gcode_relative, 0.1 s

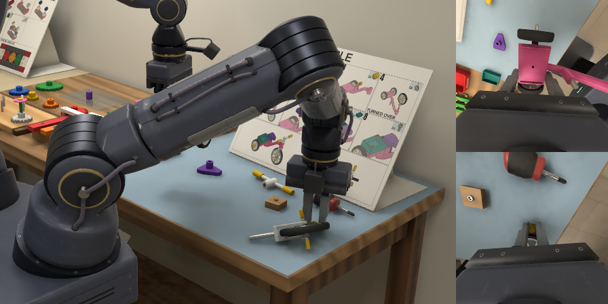R 499 -301 15, 0 0 -100, 39 -92 0, 16. L 435 21 153, 1 -1 -100, -94 -35 0, 55. Base. Camera -520 -1000 618, 69 63 -36, 68 -73 3

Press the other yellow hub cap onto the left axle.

T1 G91 G1 X0.4 Y0.0 Z3.4 A0.0 B0.0 C0.0 S7.0
T2 G91 G1 X0.0 Y0.0 Z0.0 A0.0 B0.0 C0.0 S43.6
